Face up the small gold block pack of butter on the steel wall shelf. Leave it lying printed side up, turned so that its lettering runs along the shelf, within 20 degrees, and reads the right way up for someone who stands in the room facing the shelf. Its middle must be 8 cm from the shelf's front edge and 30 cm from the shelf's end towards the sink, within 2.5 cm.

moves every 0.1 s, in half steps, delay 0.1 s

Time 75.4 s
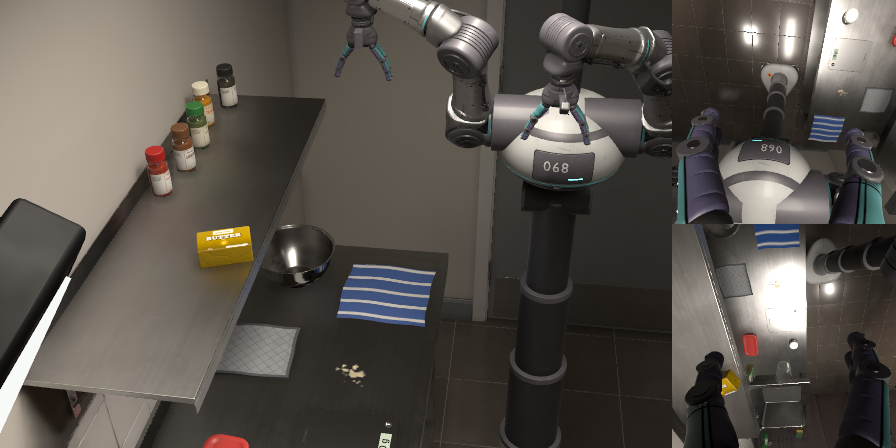C535 R502683629500600500598500482083t500450596i508549597m492549597e548662607 L580685566500600500402500518083t500550596i508451597m492451597e624666590

hold
R490506491500492506500t500504500i500496500m500496500
R476518476499478513500t500506503i500495502m500495502
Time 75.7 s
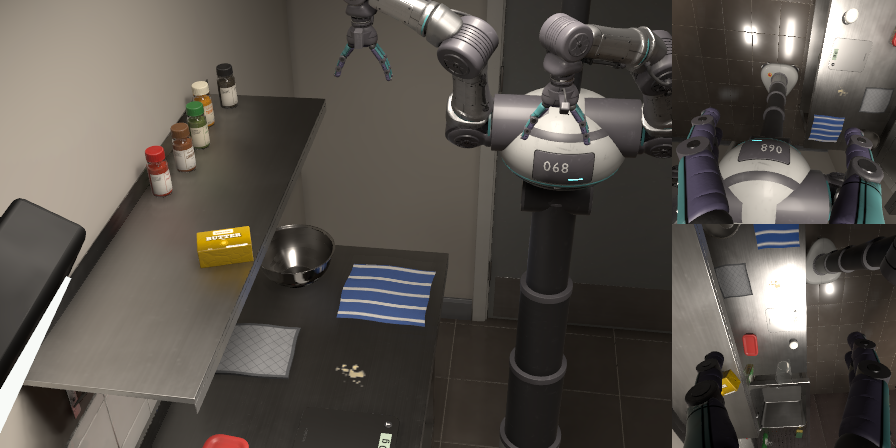C535 R501683628498600500599502484083t500451596i508548597m492548597e548663606 L580685566500600500402500518083t500550596i508451597m492451597e624666590

R461530460500462521500t500523504i500482504m500482504
R446538447500450530500t500501499i500499499m500499499
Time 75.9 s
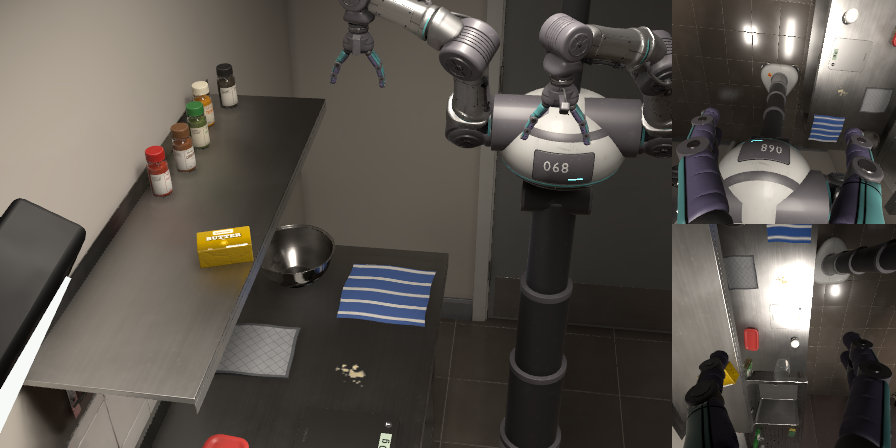C535 R496687624491600499600509498072t500458599i508542599m492542599e549663605 L580685566500600500402500518083t500550596i508451597m492451597e624666590

R437544439502444534500t500509501i500492501m500492501
R434548436508442536500t500524498i500481500m500481500
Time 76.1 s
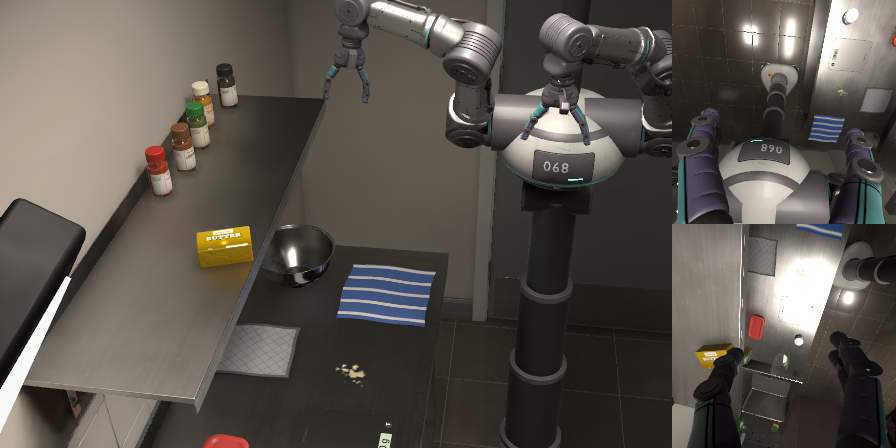C535 R491690618481598497597519514066t500462599i508539599m492539599e549664603 L580685566500600500402500518083t500550596i508451597m492451597e624666590

R432550435512440540500t500497499i500502499m500502499
R432548435515440540500t500485496i500511497m500511497
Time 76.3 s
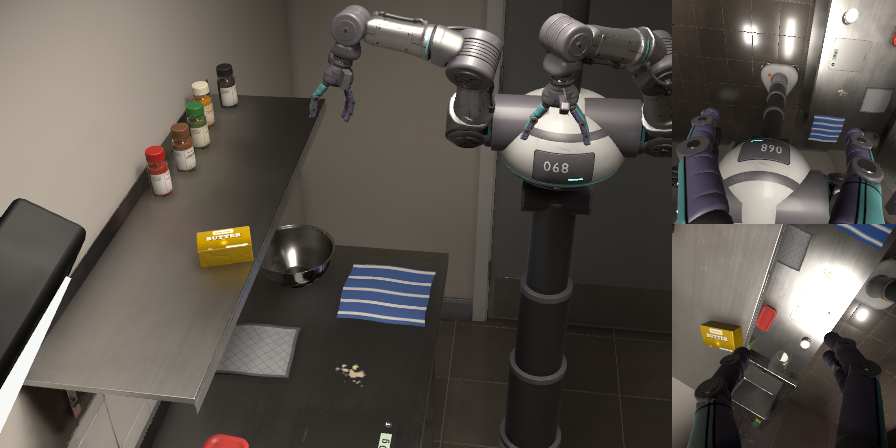C535 R481697609465593494584534542044t500474600i508529600m492529600e550666600 L580685566500600500402500518083t500550596i508451597m492451597e624666590

R435548437519442541500t500480496
R438548440525444544500
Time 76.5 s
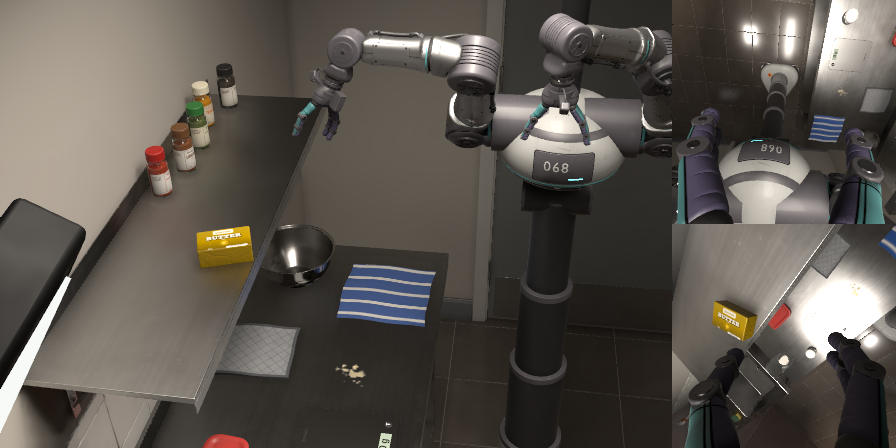C535 R474703602452588492566542562072t500458597i508541598m492541598e549668598 L580685566500600500402500518083t500550596i508451597m492451597e624666590

R440544444530446545500
R441542445532448545500e482516484
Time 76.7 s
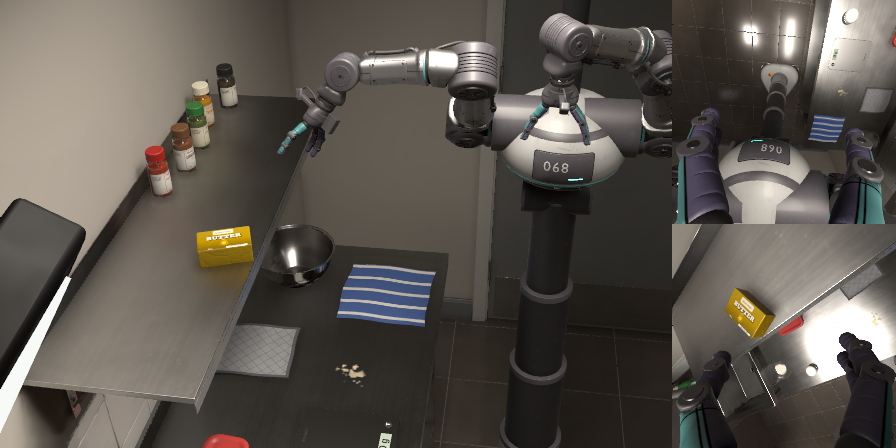C535 R469707597443582490550544575077t500455596i508544597m492544597e549669597 L580685566500600500402500518083t500550596i508451597m492451597e624666590

R444542448538452544500
R445542451540456546500
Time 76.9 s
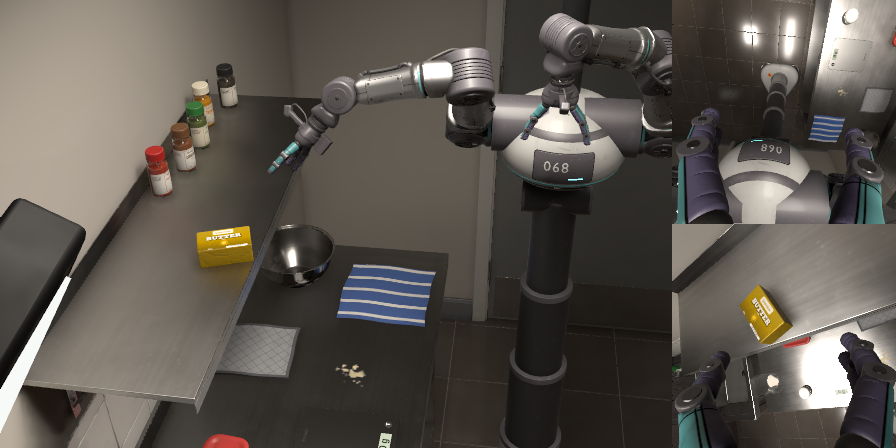C535 R462711591432572488527539588078t500455596i508544597m492544597e547671595 L580685566500600500402500518083t500550596i508451597m492451597e624666590

R445544454541458544500
R448546459545464543500e408478565
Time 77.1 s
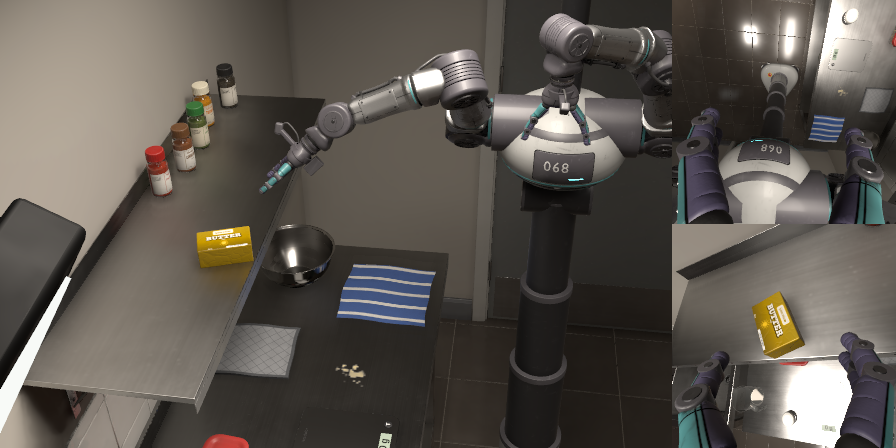C535 R454717584421559486501524597079t500455596i508544597m492544597e539671597 L580685566500600500402500518083t500550596i508451597m492451597e624666590

R455540463539474537500e404496560
R461532466526480528500e429522523
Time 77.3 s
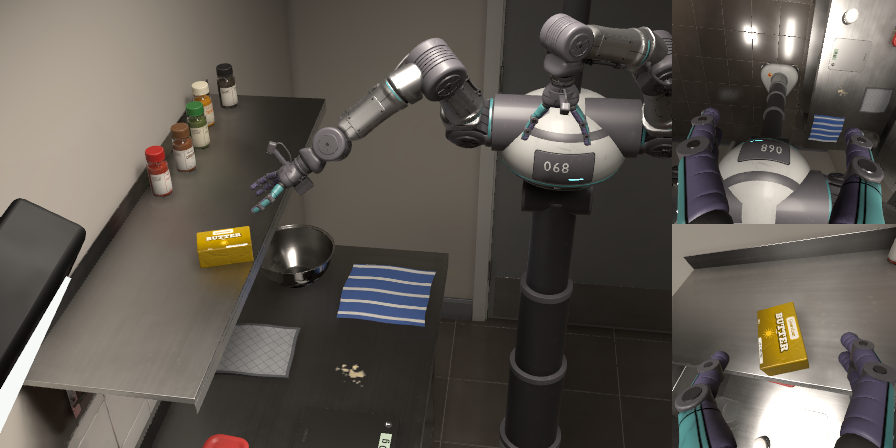C535 R450721581416552486490511599079t500454596i508544597m492544597e533669601 L580685566500600500402500518083t500550596i508451597m492451597e624666590

R473524479514488518500
R492510491506496508500
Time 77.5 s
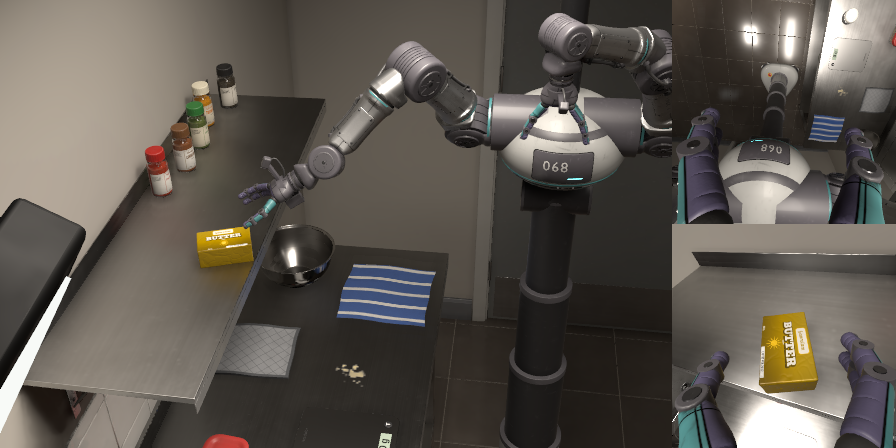C535 R445725577412544484483501599079t500454596i508544597m492544597e523673604 L580685566500600500402500518083t500550596i508451597m492451597e624666590

R501502499
hold
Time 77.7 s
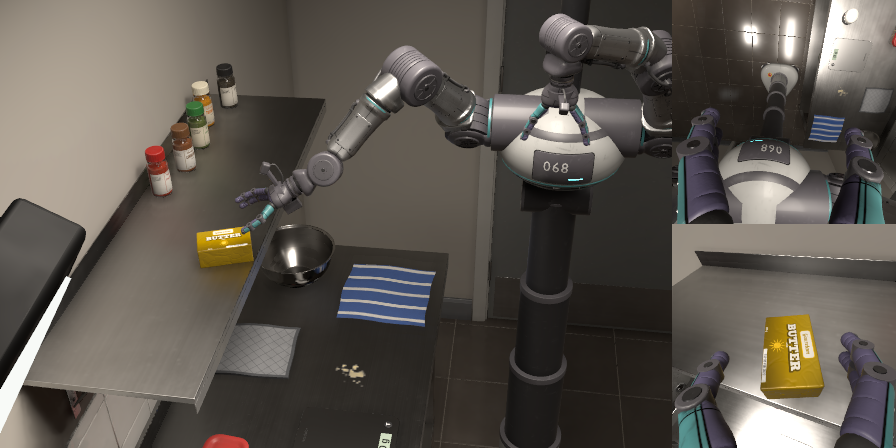C535 R446726577411544485483500598079t500454596i508544597m492544597e523673604 L580685566500600500402500518083t500550596i508451597m492451597e624666590

hold
hold
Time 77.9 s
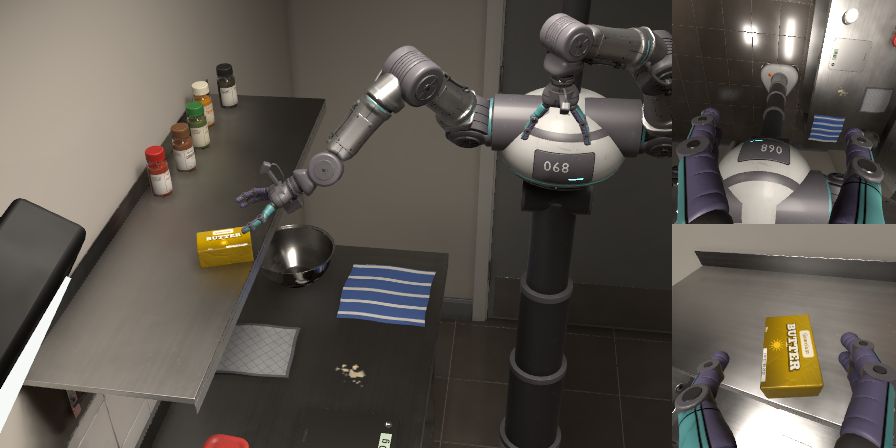C535 R446725577411544485483500599079t500454596i508544597m492544597e523673604 L580685566500600500402500518083t500550596i508451597m492451597e624666590

R492520501499500501500
R483542501500500503500t500503500i500498500m500498500
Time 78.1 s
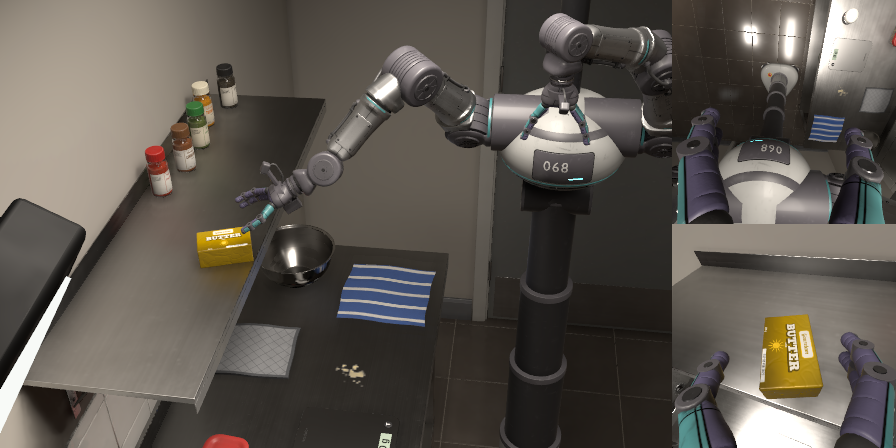C535 R445727577411543484483500599079t500454596i508544597m492544597e521674604 L580685566500600500402500518083t500550596i508451597m492451597e624666590

R479554500500500503500t500506500i500495500m500495500
R479554500499500504500i500495500m500495500
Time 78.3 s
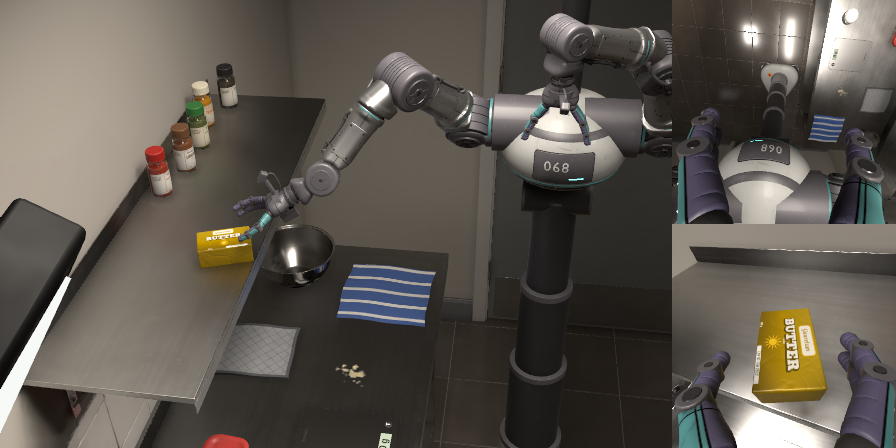C535 R442733577411542485483500599073t500457596i508542597m492542597e517678604 L580685566500600500402500518083t500550596i508451597m492451597e624666590

R482544500t500504500i500495500m500495500
R487532499i500495500m500495500
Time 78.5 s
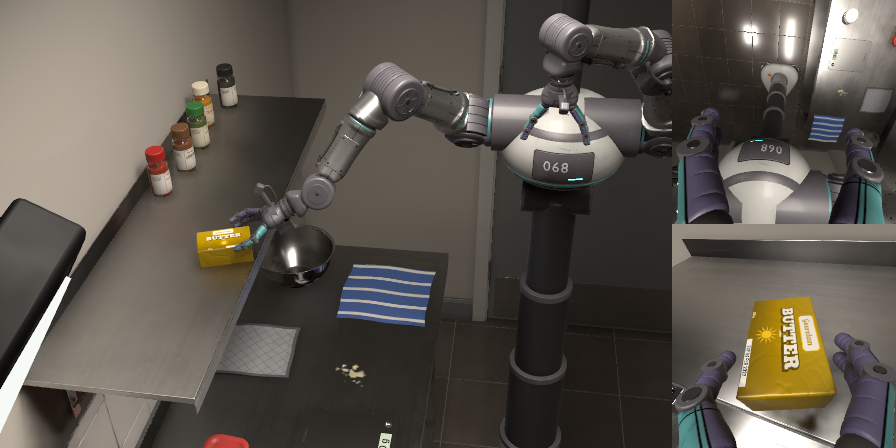C535 R440739577410541484483500599067t500460596i508539597m492539597e513682604 L580685566500600500402500518083t500550596i508451597m492451597e624666590

R494516500t500502500i500495500m500495500
Rt500501500i500495500m500495500
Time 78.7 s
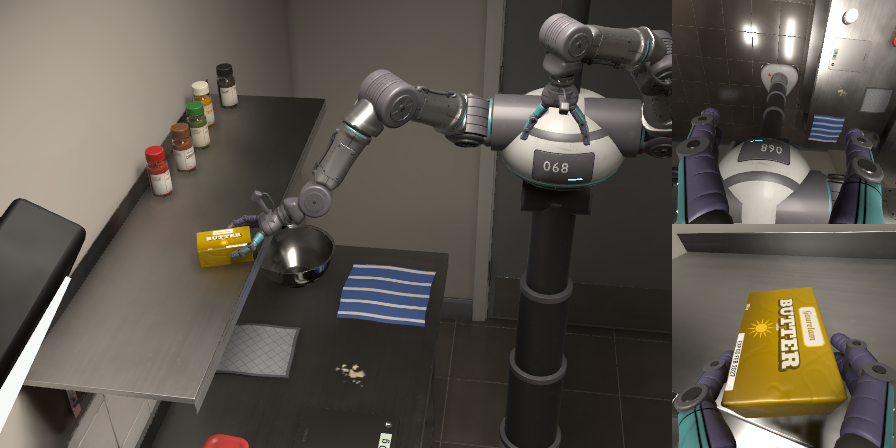C535 R439741577410541484483500599064t500461596i508537597m492537597e512684604 L580685566500600500402500518083t500550596i508451597m492451597e624666590

Rt500497500i500495500m500495500
Rt500500501i500499500m500499500
Rt500507501i500496500m500496500
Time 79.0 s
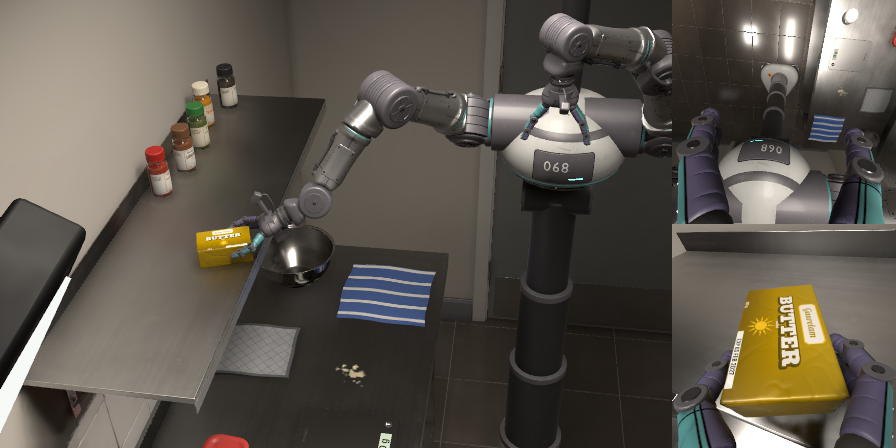C535 R439741577410541484483500599062t500461596i508535597m492535597e512684604 L580685566500600500402500518083t500550596i508451597m492451597e624666590

Rt500515500i500492500m500492500
Rt500516500i500489500m500489500
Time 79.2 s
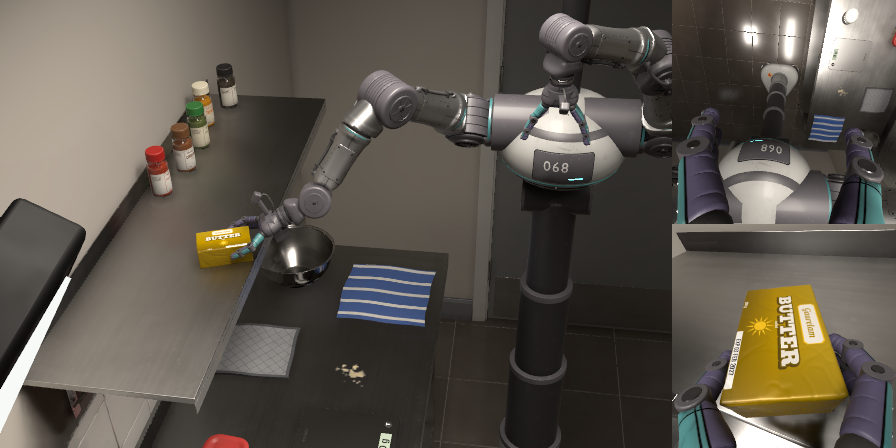C535 R439741577410541484483500599062t500461596i508534597m492535597e512684604 L580685566500600500402500518083t500550596i508451597m492451597e624666590

Ri500488500m500488500
Rt500514499i500485499m500485499
R500492500
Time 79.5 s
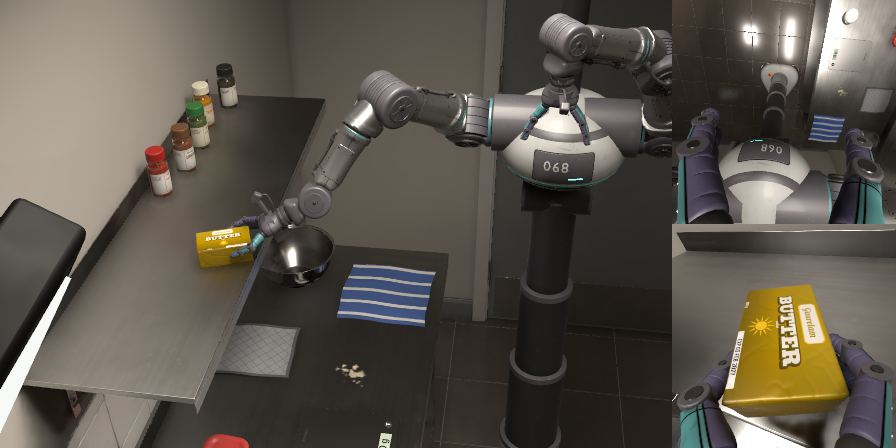C535 R439741577410541484483500599057t500465596i508533597m492534597e512684604 L580685566500600500402500518083t500550596i508451597m492451597e624666590

R500484500i500487499
R500476500
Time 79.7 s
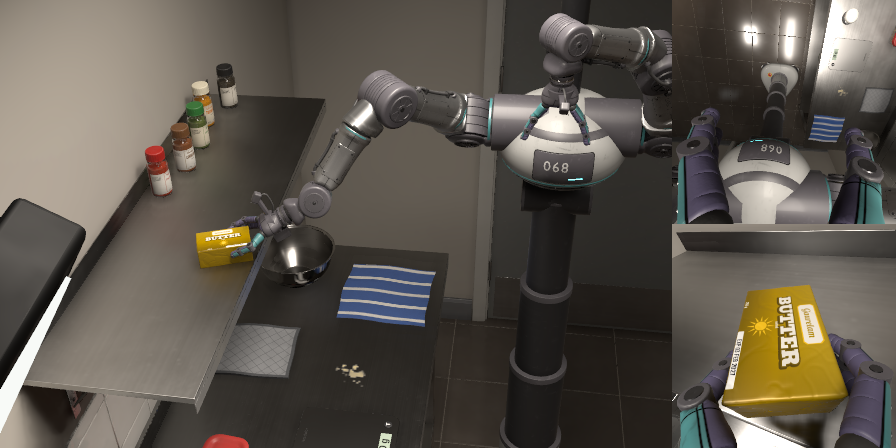C535 R439740577410541484483500599056t500465596i508533597m492533597e513683604 L580685566500600500402500518083t500550596i508451597m492451597e624666590

R501474501
R503480500
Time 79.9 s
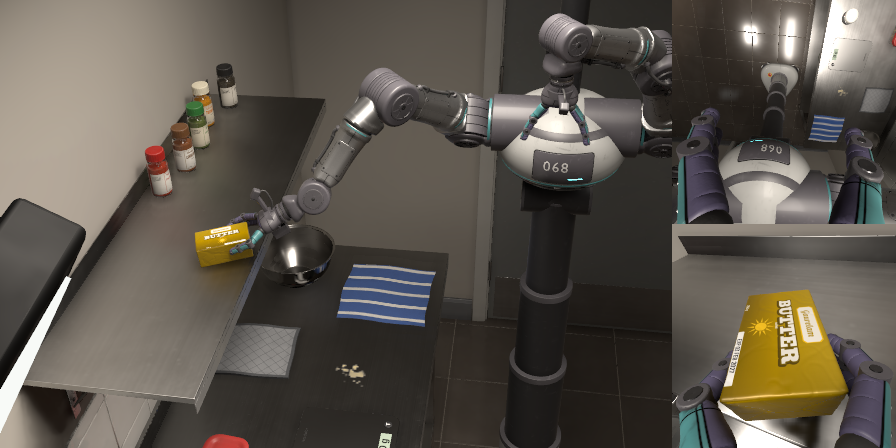C535 R439738577410541484483500599056t500465596i508533597m492533597e513683604 L580685566500600500402500518083t500550596i508451597m492451597e624666590

hold
hold
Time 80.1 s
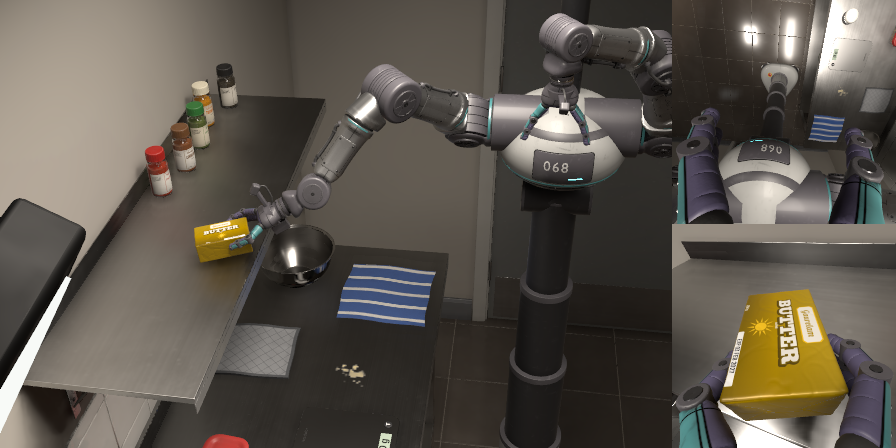C535 R439736577410541484483500599056t500465596i508533597m492533597e514681604 L580685566500600500402500518083t500550596i508451597m492451597e624666590

hold
R499498499500490503500
